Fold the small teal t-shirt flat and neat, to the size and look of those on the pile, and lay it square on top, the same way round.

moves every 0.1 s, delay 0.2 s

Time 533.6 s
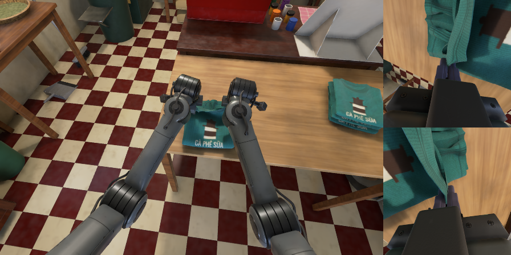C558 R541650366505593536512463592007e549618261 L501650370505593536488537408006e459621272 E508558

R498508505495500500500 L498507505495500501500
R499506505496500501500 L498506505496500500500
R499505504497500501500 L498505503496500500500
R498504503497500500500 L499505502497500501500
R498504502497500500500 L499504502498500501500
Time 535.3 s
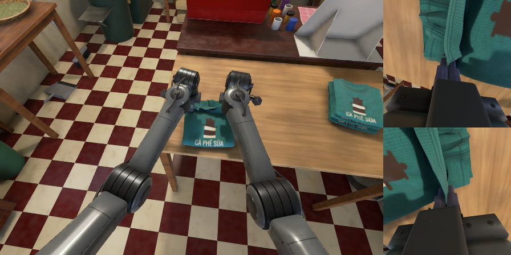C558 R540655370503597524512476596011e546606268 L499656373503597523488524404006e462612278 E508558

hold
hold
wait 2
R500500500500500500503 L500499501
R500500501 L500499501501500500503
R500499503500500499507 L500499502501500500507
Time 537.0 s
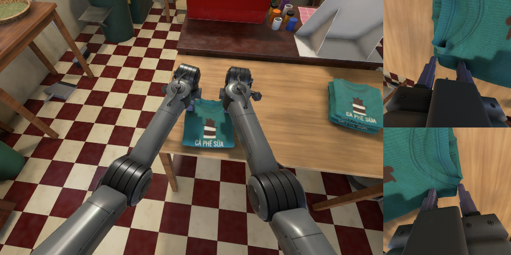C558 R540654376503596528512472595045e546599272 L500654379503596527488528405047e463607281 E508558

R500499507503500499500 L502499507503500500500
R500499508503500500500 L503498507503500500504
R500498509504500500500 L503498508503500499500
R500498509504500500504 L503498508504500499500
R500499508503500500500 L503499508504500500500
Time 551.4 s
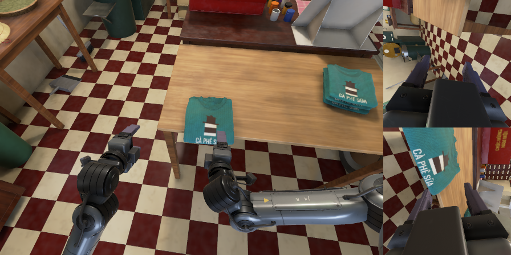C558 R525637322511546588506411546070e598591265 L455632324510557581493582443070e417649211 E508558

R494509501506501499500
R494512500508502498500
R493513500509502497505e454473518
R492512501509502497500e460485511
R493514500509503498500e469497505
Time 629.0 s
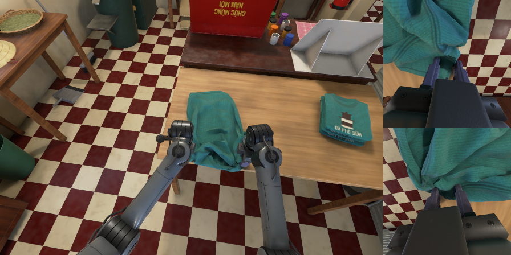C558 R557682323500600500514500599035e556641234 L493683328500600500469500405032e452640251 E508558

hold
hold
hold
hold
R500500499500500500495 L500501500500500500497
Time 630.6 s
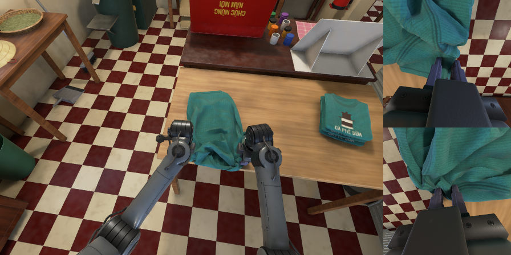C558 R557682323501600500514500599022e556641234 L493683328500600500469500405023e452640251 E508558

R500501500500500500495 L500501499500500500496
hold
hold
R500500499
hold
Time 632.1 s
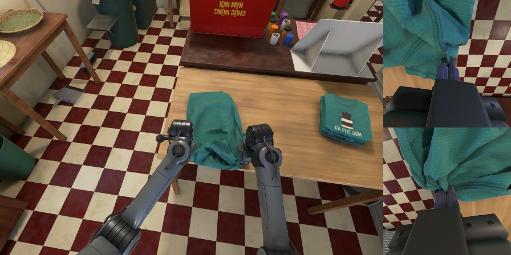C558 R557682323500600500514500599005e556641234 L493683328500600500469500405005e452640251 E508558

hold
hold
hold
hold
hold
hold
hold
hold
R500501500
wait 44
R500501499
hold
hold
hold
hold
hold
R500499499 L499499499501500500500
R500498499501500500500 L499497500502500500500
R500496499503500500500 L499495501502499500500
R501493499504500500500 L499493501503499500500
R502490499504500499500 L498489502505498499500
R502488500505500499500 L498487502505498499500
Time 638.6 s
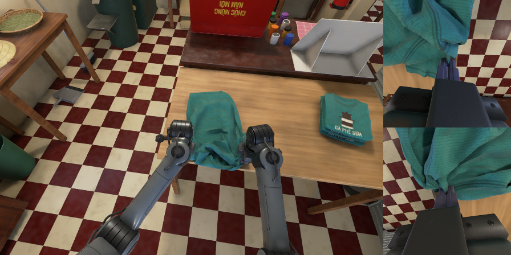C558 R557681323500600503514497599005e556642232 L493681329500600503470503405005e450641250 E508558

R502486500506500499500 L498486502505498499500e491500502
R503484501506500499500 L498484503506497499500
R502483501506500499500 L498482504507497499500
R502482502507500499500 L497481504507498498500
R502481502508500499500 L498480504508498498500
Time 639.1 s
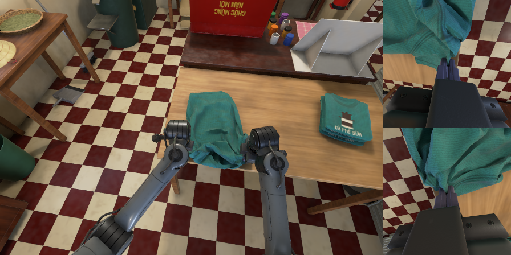C558 R558673323502599514514486598005e557644229 L492673330502599514475514404005e445641251 E508558

R503480503509500499500 L498480505509498498500
R503479504509500499500 L498478506509499498500
R503477504509500499500 L498477506508499498500
R502477505509500499500 L499476508509498498500
R503476506509500499500 L499476508509498498500
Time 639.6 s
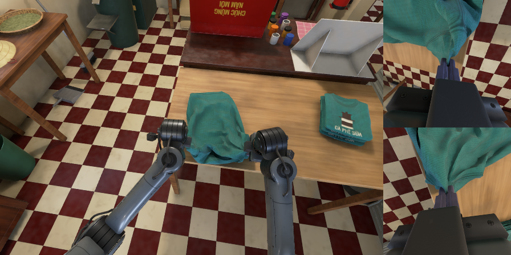C558 R559662325504595530513470594005e558645226 L490661333505595529478530407005e439641251 E508558

R503475507509500499500 L499475508509499498500
R503474507509500498500 L499474509509499498500
R503473508509500498500 L499473510509498498500e491493512
R503472508509500499500 L499472511509498498500e491492513
R503471509509500499500 L499470512509499498500e493492512
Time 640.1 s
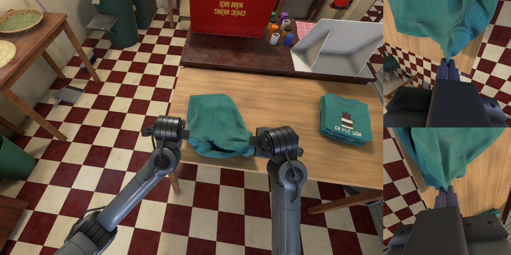C558 R561648328507589546512454588005e561645226 L490647337507589546483546413005e434639255 E508558

R503470509509500499500 L499471511508499498500
R503471509509500499500 L499472510508498498500
R502473509508500499500 L500474510508498498500
R502476508506500499500 L500477509507499498500
R502481506505500499500 L499481507505499499500
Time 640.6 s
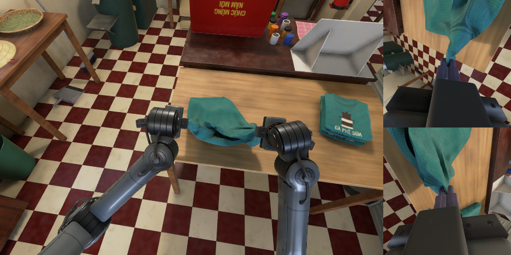C558 R563632333509579560511439579005e563643230 L489631343509580560487560421005e430634262 E508558

R502486504504500499500 L499486505504499499500
R501490503503500499500 L500490504
L501495502501500500500
hold
R500500500
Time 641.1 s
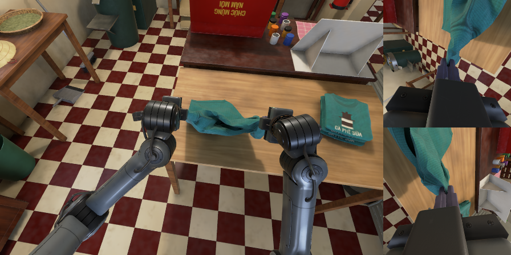C558 R563623336510574566510433574005e564642233 L489623347509575566490567426005e430632265 E508558

hold
hold
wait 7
R500499500 L500499500
R500497500 L499497501501500500500
R501494501501500500500 L499494501
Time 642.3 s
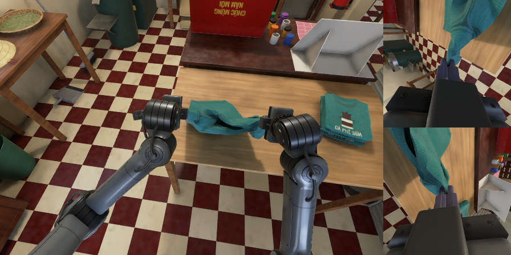C558 R563623336510574566510433574005e564642233 L489623346509575566490567426005e430632265 E508558

R502490502502500500500 L499490502502500499500
R502487502503500500500 L499487503503500499500
R502484503504500500500 L499484503503500500500
R503481504504500499500 L498481504504500500500
R503478505504500499500 L498478506505500499500
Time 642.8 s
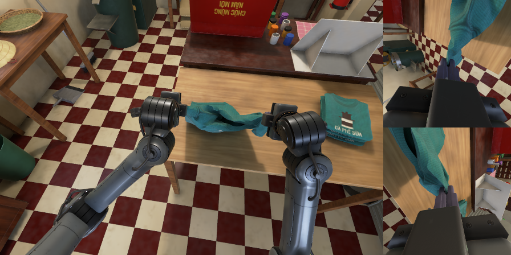C558 R564617337510571569510430571005e564641235 L489617348510572569490570429005e429630267 E508558

R504477506505500499500 L498477507505500499500
R504476507505500499500 L498476508505500499500
R504476507505500500500 L498476508505500499500
R504476508506500500500 L499476509506500499500
R503476508506500499500 L499476509506500500500e501489510
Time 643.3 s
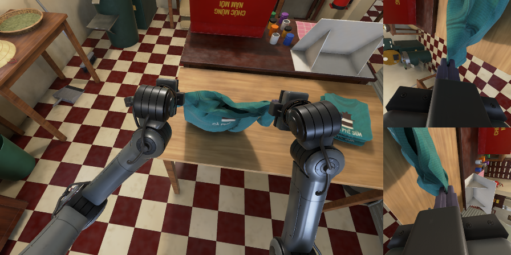C558 R566604340511565575509424564005e564637241 L488604351511565575491576436005e429627271 E508558

R503477508505500499500 L500477509505500500500e502489510
R503477509505500499500 L500477509505500499500e504491508
R503478510505500499500 L500478510505500499500
R503478510505500499500 L500478510505500499500
R503478510505500500500 L500478511504500499500
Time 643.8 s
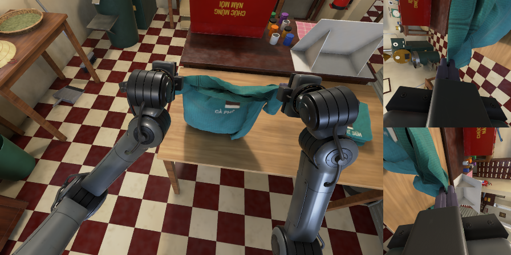C558 R568591345512557581508418556005e566633247 L487591357512557581492582444005e431622275 E508558

R503479511504500500500 L500479511504500500500
R503479512504500499500 L500479512504500500500
R503479513504500499500 L501479513504500499500
R504479514504500500500 L502479514504500499500
R504479514504500500500 L501479515504500499500
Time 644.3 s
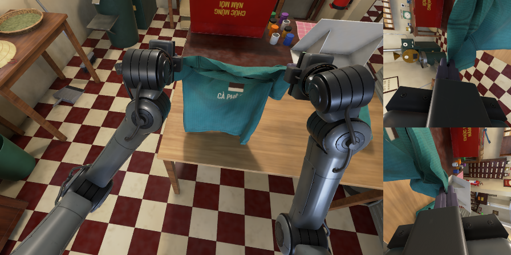C558 R570580352512550586507413550005e568626254 L488580363512550586493586450005e436618279 E508558

R503480515504500499500 L501480516504500500500
R503481515504500499500 L501481516504500500500
R502482515503500500500 L501482515504500499500
R502484514503500500500 L502484513503500499500
R502487511503500499500 L501487512503500500500
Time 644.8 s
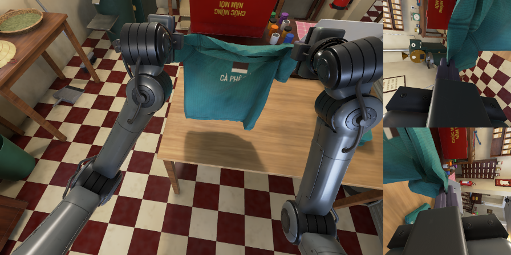C558 R571569360513544589506410544005e570618260 L488569372513544589494590456005e443613282 E508558

R502490509 L501490510
R501493507502500500500 L501493507502499500500
R500494505 L501494505
R500497502
R500499501
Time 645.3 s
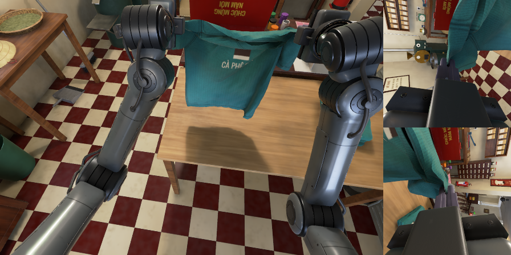C558 R572563365513541590506409540005e572614263 L489563377512541590494591460005e446609284 E508558

hold
hold
hold
hold
hold
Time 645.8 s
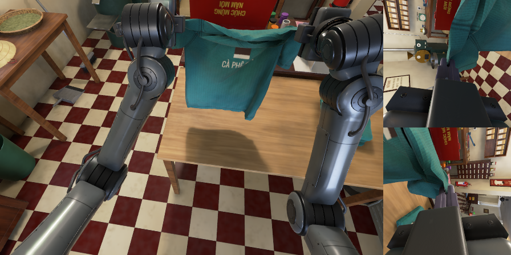C558 R572563365513541590506409540005e572614263 L489563377512541591494591460005e447609284 E508558

hold
hold
hold
hold
hold
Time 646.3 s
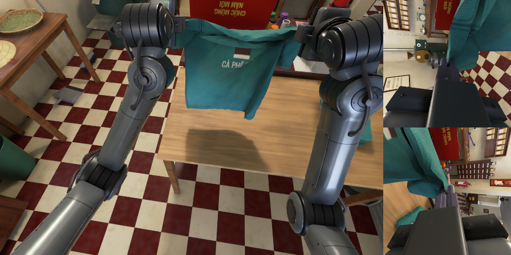C558 R572563365513541590506409540005e572614263 L489563377512541591494591460005e447609284 E508558

hold
hold
hold
hold
hold
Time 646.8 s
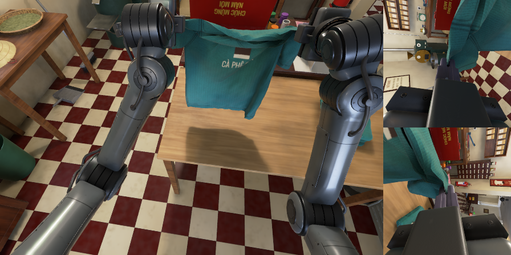C558 R572563365513541590506409540005e572614263 L489563377512541591494591460005e447609284 E508558

hold
hold
hold
L500500501
R502501503 L501500504
R504502508501500500500 L503501507501500499500
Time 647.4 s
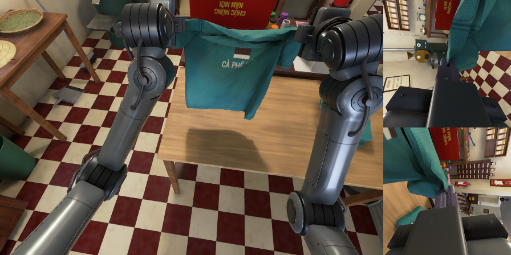C558 R572563365513541590506409540005e572614263 L489563377512541591494591460005e447609284 E508558

R507502512502500500500 L505503512
R508503515502500500500 L506504516502500500500
R510505519503500499500 L507504520503500500500e517499497
R511506523503500499500e505497501 L509506523504500500500e519499497
R513507525503500500500e504496502 L511508525504500499500e516498497
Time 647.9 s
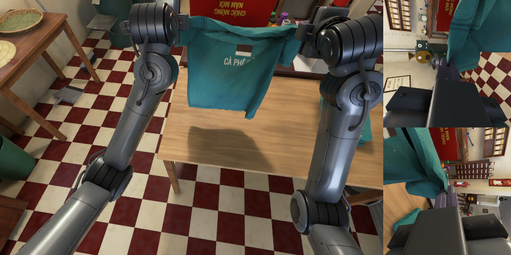C558 R576565372513538592505407537005e575613263 L492565385513538592495592462005e453609283 E508558

R513508527504500500500e507494502 L511509527504500499500
R513510527504500499500 L510510527504500500500
R514510525504500499500 L511511526504500500500
R513510524505500499500 L511511524504500499500
R512512524505500500500 L510511524504500499500
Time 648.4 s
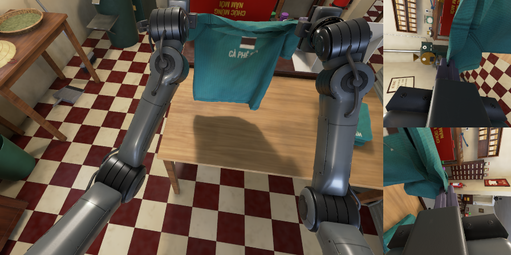C558 R583570387513532594504405531005e578609265 L498570399513531594495595469005e460606282 E508558

R512513524504500500500 L510512524504500499500
R512512524503500499500 L512513524503500499500
R512514524503500499500 L512514525503500500500
R512515523503500500500 L511515524503500500500
R510516519503500500500 L510516519503500500500
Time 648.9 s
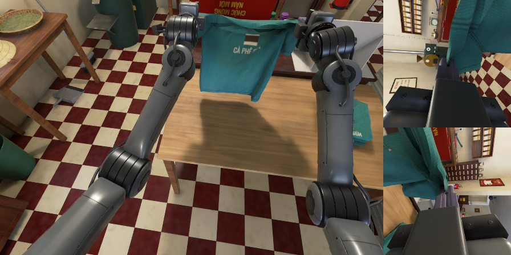C558 R590577401514525596503403525005e580604267 L504577413513525596497597475005e464599285 E508558

R507516514 L507516514503500499500
R501518507501500500500 L501518507
R494518501 L495519501500500500500
R487521496499500500500e492514495 L487520496499500501500
R482521493 L481520494499500501500
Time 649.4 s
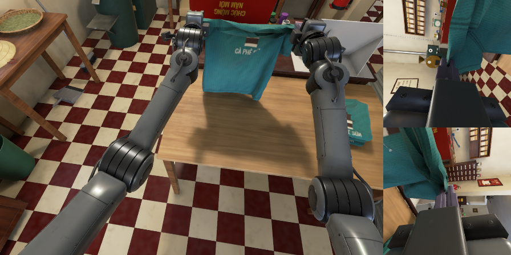C558 R592587407513522597503402521005e580603268 L506587419514522597497598478005e465596285 E508558

R480520492498500500500 L480521492498500500500e491526491
R481520490497500500500 L481520490497500500500
R483519487497500501500 L483519488497500500500
R484519485497500501500 L484519485497500501500
R484519483496500500500 L484519482496500501500
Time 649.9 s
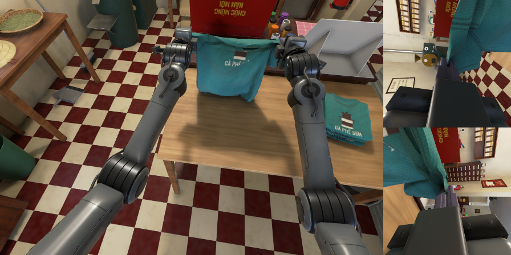C558 R582598402513526596503403526005e576613263 L496598414514526596497597474005e459610280 E508558

R486519480496500500500 L485518480496500500500
R489519479496500501500 L488519479496500500500
R491519478495500501500 L491520478495500501500
R494520477495500501500 L494520477495500501500
R496521477496500501500 L496521477496500501500
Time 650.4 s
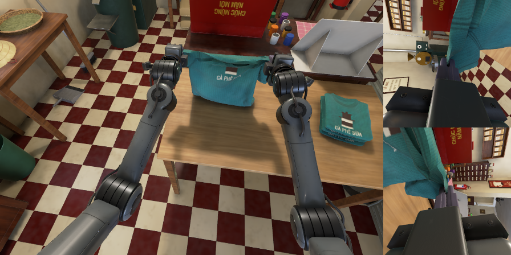C558 R575609391513534593504406534005e575623255 L489609403513534593495594466005e454623272 E508558

R497523475495500500500e499518481 L497523476495500501500e498518481
R497523474495500500500 L496523475495500500500
R497523474495500501500 L496523474495500500500
R497524474495500501500 L496524473495500501500
R496523474496500501500 L496523474495500501500
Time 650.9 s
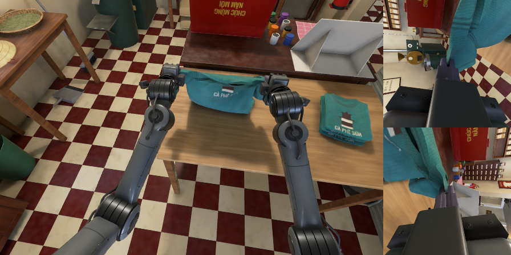C558 R573621376512543590506409542005e576633244 L487621389513543590494591458005e451633262 E508558

R496523473496500501500 L497523474496500501500
R496523473495500500500 L497522474496500501500
R497522474495500500500 L496522473495500501500
R497521475496501501500 L496521474496500500500e494512479
R497521474496500501500 L497521474496500500500e495511479
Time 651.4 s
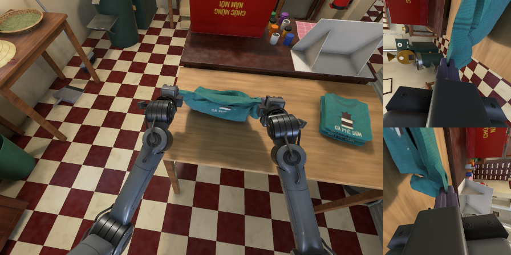C558 R571634361512550586506414550005e577640231 L485634374512550585493586450005e446641251 E508558

R497521473496500500500 L498521473496500501500e492510480
R498520473496500500500 L498521474497499501500
R498520474497500501500e499509475 L498520474497500500500
R498520474497500501500e498508475 L497520474496500500500
R497520473496500501500 L497520473496500501500
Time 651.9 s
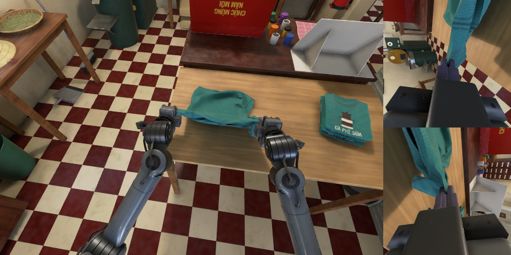C558 R569645346512556582508417556005e579646218 L483645359512556582492583445005e441647239 E508558

R498519474496500500500 L498519474496500501500
R498519474497500500500 L498519474497500501500
R497519474497500500500 L496518475497500500500
R496519474 L496518474e492504478
R496517475498500501500 L496518475498500500500e492503477
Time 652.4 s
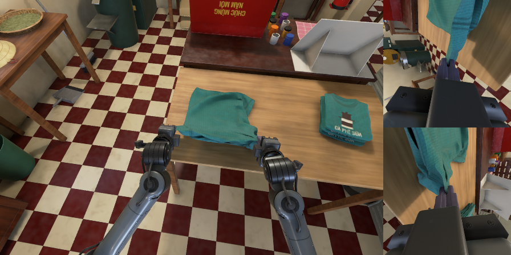C558 R568656331511561578508421561005e581648204 L482656344511561578491579439005e435650228 E508558

R497517475 L497518475e490502478
R497517476499500500500 L496517475499500501500e490502478
R496516477 L496515477
R497514479499500500500 L497514479499500500500
R498511483 L498511483499500500500
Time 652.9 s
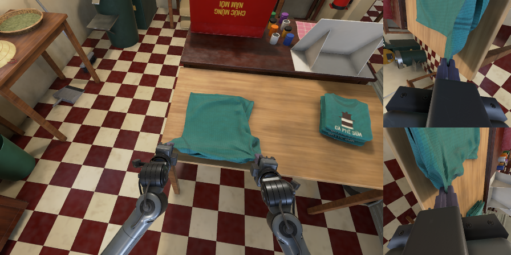C558 R566666318511563577508423563005e585647191 L480666330511563577491577437005e430651215 E508558

R498509486499500500500e500499487 L498509487
R498506490 L498507491499500500500
R499504494 L499505493
R500502497 L500502496
hold
